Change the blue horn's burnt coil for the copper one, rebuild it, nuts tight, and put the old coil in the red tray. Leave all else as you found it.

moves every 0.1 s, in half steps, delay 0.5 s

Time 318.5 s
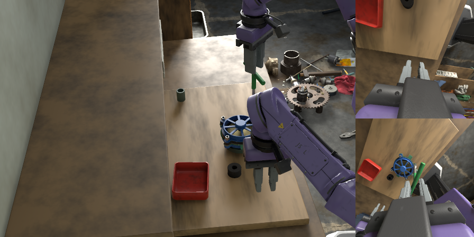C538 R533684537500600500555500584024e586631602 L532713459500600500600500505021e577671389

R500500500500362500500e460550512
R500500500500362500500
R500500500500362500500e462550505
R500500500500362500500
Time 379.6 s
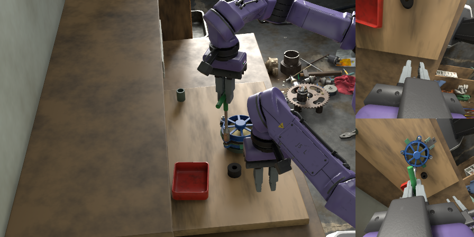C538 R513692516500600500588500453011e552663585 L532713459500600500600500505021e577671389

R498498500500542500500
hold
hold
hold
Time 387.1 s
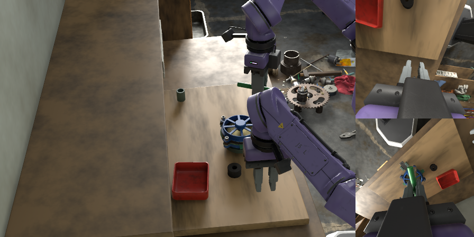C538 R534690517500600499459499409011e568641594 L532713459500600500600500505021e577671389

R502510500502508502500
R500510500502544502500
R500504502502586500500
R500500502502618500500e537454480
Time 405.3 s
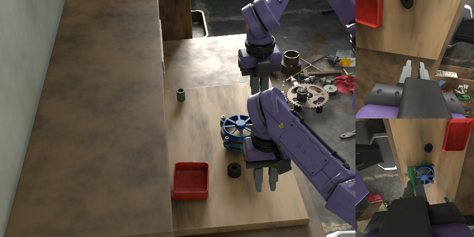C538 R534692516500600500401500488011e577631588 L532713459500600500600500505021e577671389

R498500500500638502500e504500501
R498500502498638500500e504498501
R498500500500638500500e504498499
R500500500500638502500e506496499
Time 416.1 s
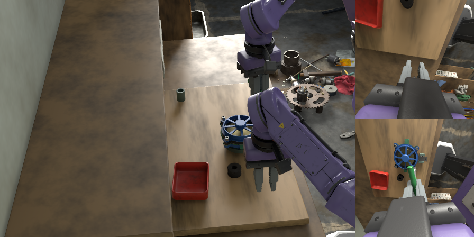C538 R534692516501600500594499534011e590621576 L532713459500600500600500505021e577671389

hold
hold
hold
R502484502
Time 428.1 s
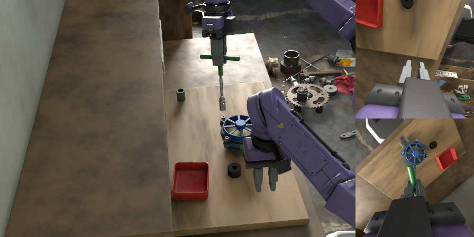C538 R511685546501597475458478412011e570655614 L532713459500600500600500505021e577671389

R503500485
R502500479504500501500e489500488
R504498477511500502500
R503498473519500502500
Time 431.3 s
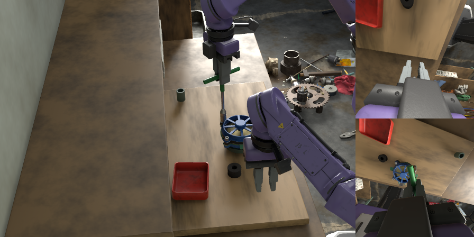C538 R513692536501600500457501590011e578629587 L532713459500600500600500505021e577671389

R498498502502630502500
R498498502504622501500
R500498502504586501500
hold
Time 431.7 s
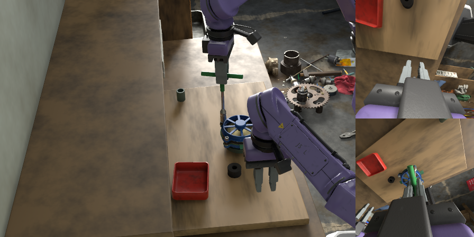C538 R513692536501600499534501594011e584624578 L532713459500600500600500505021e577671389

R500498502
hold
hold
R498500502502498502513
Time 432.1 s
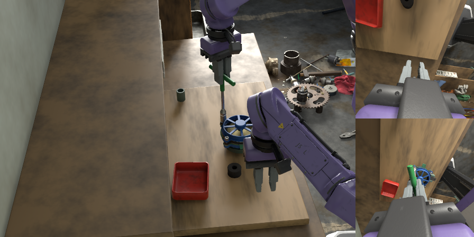C538 R513692536501600498590500544011e589621568 L532713459500600500600500505021e577671389

hold
hold
hold
R500496500
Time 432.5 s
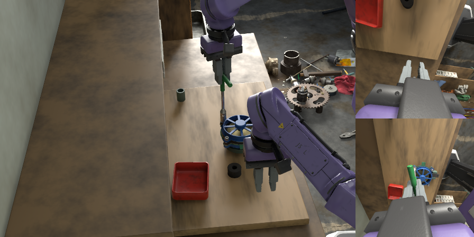C538 R513692536501600499594500534011e590621565 L532713459500600500600500505021e577671389

R500470500e502498508
R500448500500492500500e505498513
R502450500500454500500e496500529
R502474500500410500500
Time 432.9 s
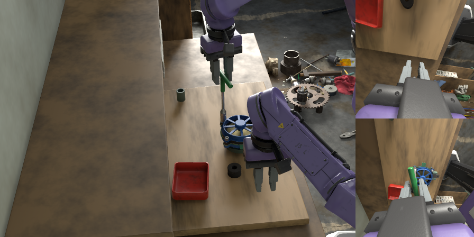C538 R512692537500600499594500534024e590621565 L532713459500600500600500505021e577671389

R500492502500376500500
R498500502500364500500
R500500502500362500500e467520562
R502500500500362500500
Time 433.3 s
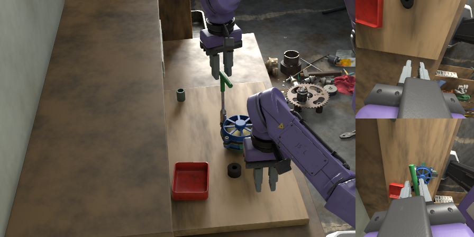C538 R512686537500600500593500537024e590620566 L532713459500600500600500505021e577671389

R502500500500362500500
R500500500500362500500e463532552
R500500500500362500500
R500500500500362500500
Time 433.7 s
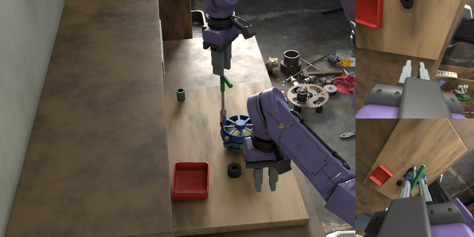C538 R512684537500600500546500589024e587622574 L532713459500600500600500505021e577671389

R500500500500362500500e463540542
R500500500500362500500
R500500500500362500500
R500500500500364500500e465544529
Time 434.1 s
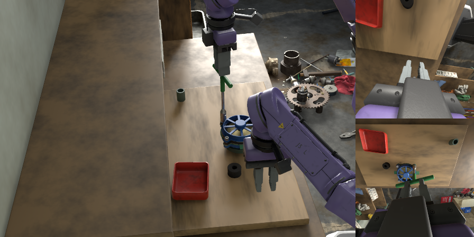C538 R513684537500600500474500597024e582626584 L532713459500600500600500505021e577671389

R500500500500364500500
R500500500500362500500
R500500500500362500500e467546521
R500500500500362500500
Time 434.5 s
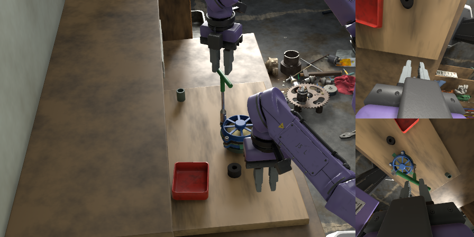C538 R513684537500600500407500536024e575633592 L532713459500600500600500505021e577671389

R500502500500362500500
R500502500500362500500e472550512
R500500500500362500500
R500500500498362500500
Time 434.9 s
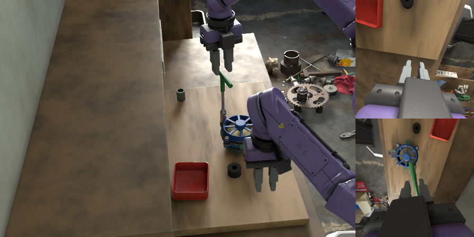C538 R512684537500600500411500455024e570640597 L532713459500600500600500505021e577671389

R500500500498364500500e472550504
R500500500500362500500
R500500500500362500500
R500500500500362500500e487526498
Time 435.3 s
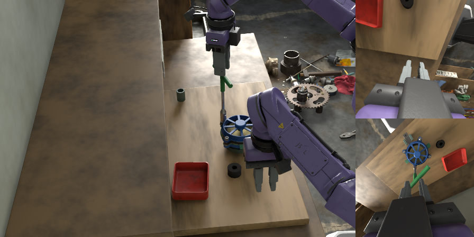C538 R513684537500600500474500403024e564648599 L532713459500600500600500505021e577671389

R502502500500364500500
R502500500500362500500
R502500500500362500500
R500504500500370500500
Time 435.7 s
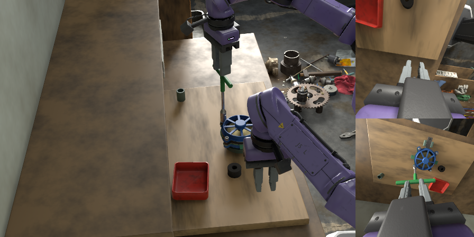C538 R512684537500600500554500416024e559657600 L532713459500600500600500505021e577671389

R500530500500410500500
R500552500500454500500
R500550500
R500528500
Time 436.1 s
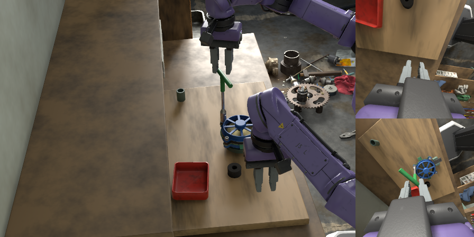C538 R513684537500600500599500484024e557663600 L532713459500600500600500505021e577671389

hold
R502500500500500500500
hold
R500500502500500500476
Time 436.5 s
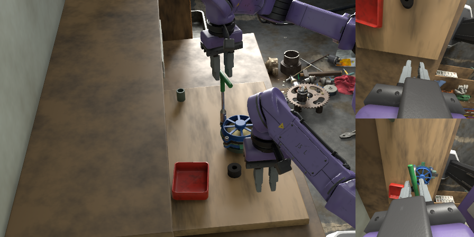C538 R512690537500600500594500534024e554671599 L532713459500600500600500505021e577671389

hold
hold
hold
R500500500500508500500
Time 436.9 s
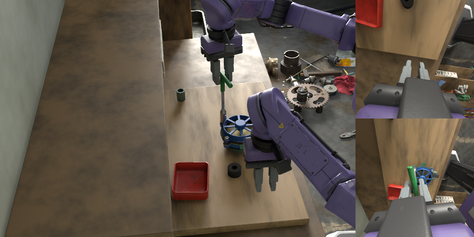C538 R513692537500600500594500534024e554674600 L532713459500600500600500505021e577671389

R500500500500546500500
R500500500500592500500
R500500500500624500500e514462509
R500500500500636500500
R500500500502638500500
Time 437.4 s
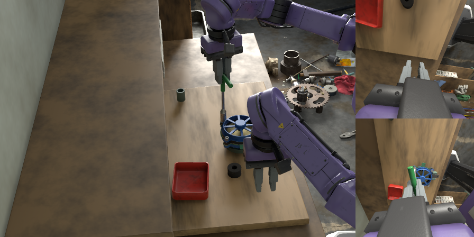C538 R513692537500600500594500534011e554674600 L532713459500600500600500505021e577671389

R500500500502638500500e519452504
R498500500502638500500
R498500500502638500500
R498500502502638500500
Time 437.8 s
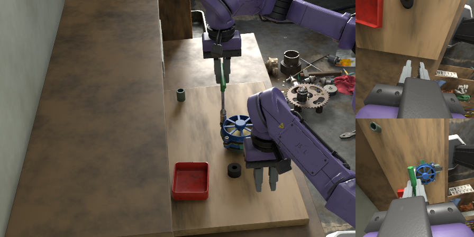C538 R513692537500600499600500491011e555670601 L532713459500600500600500505021e577671389

R500500502502638502500e526450497
R500500502502638502500
R498500502502638502500
R498500502502638500500e526452485
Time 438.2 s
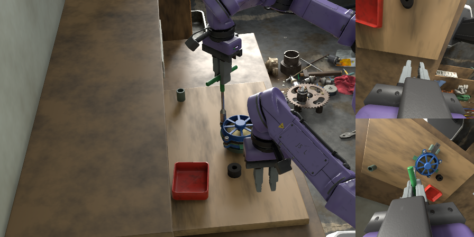C538 R513692536500600500560500420011e559662602 L532713459500600500600500505021e577671389

R498500502502638500500
R500500502504636499500
R500500502504636499500e528452476
R500500502504638499500
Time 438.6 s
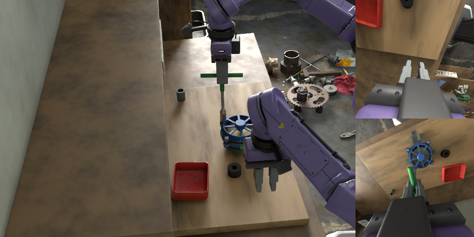C538 R513692536500600499481499402011e563653602 L532713459500600500600500505021e577671389

R500500502504638499500e527456470
R500500502504638499500
R500500502504638499500
R500500502504638499500e532456457
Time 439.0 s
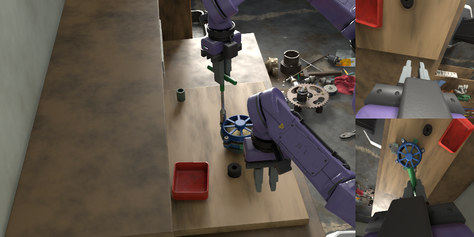C538 R513692536500600499414500448011e568644600 L532713459500600500600500505021e577672389

R500500502504638499500
R500500502502636500500
R500500502502638498500e533464449
R502500502502638500500
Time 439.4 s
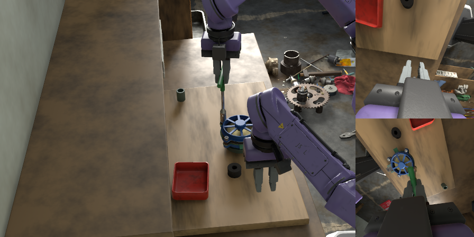C538 R512692536500600499404500529011e573636595 L532713459500600500600500505021e577671389

R502500500502638500500
R502500500502636500500e531474439
R500500500502636498500
R500500500502638498500
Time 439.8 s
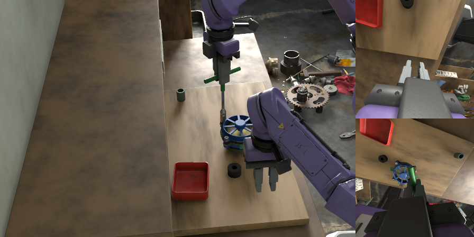C538 R512692536500600499458501591011e579629588 L532713459500600500600500505021e577671389

R500500500500630500500
R502500500502592500500
hold
R500500500500512500500
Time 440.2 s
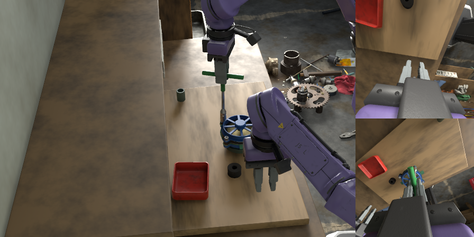C538 R513692537500600499539501592011e585623578 L532713459500600500600500505021e577671389

R500500502500502500500
hold
hold
R500500500500500500513
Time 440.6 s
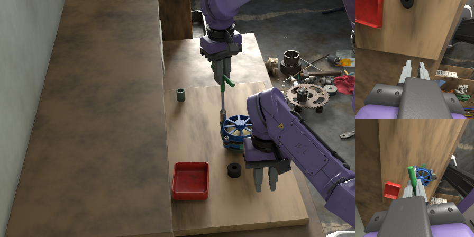C538 R513692537500600499592500539011e589621567 L532713459500600500600500505021e577671389

hold
hold
hold
R500494500
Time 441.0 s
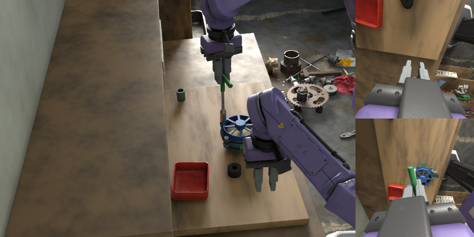C538 R513692537500600499594500534011e590621566 L532713459500600500600500505021e577671389

R500470500
R500448498500492500500
R500450498500452500500e495500525
R502472498500408500500e483506546
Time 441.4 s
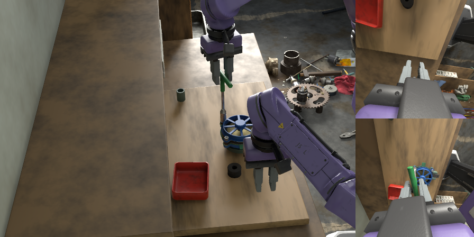C538 R513692537500600499594500534024e590621566 L532713459500600500600500505021e577671389

R500494502500374500500e473512560
R498500502500364500500
R500500502500362500500e469522559
R502498498500362500500
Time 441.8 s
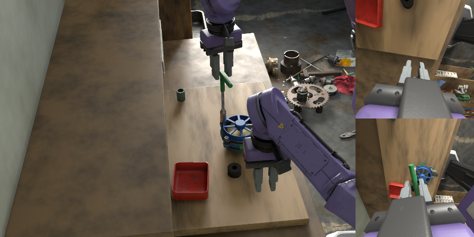C538 R512686536500600499593500536024e590620566 L532713459500600500600500505021e577671389

R502500500500362500500
R500500500500362500500e463532552
R498502502500364500500
R500500500500364500500
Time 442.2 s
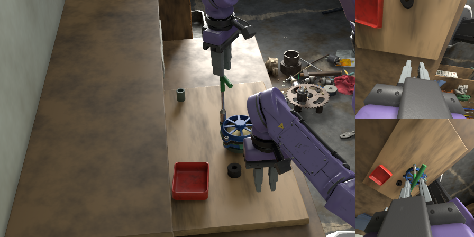C538 R512684536500600500546500589024e587622575 L532713459500600500600500505021e577671389

R500500500500364500500e465540542
R502500500500362500500
R500500500500362500500
R500500500500362500500e465546531
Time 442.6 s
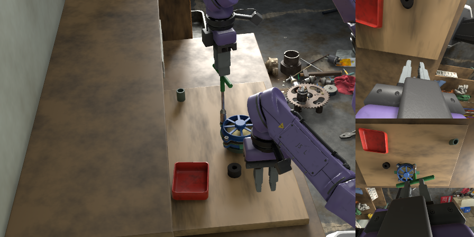C538 R513684536501600500464500593024e581627584 L532713459500600500600500505021e577671389

R500500500500362500500
R500500500500362500500
R500502500500362500500
R500500500500362500500e469548516
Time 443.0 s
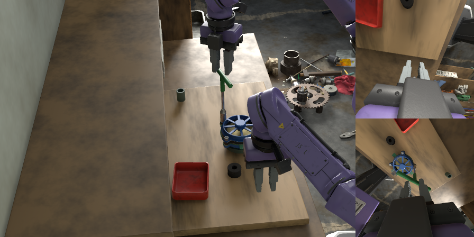C538 R513684536500600500407500536024e575633592 L532713459500600500600500505021e577671389

R500500500500362500500
R500500500500362500500
R500502500500362500500e471550508
R502502500500362500500
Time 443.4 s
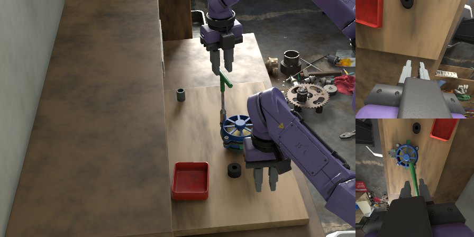C538 R512684536500600501411500455024e569641597 L532713459500600500600500505021e577671389

R500500500500362500500
R500500500500364498500e473550497
R500500500500364498500e479540496
R500500500500362500500e487524498
